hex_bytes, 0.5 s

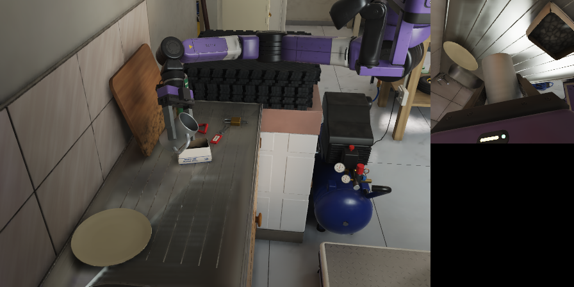R -108 592 975, 14 74 -65, 60 46 65, 70. Camera 1550, -1 54 84, 100 2 0

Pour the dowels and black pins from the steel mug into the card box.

C9FA1761090BAA85A0744
